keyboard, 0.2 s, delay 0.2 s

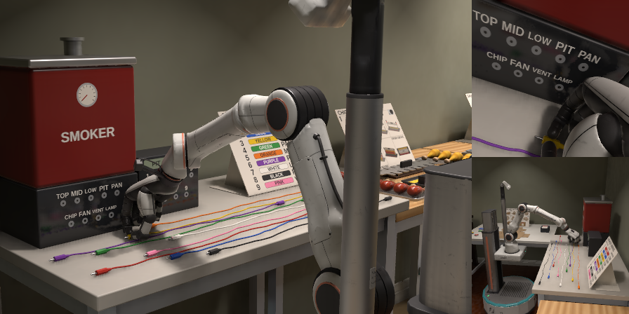R -264 524 1637, -21 97 -15, -57 0 82, 0, tips 25 53 155, 26 79 156, 9 64 89, -14 60 80, -31 59 72. Base. Camera 522, 0 18 98, 100 0 0

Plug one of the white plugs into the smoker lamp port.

> a2 r23 s13
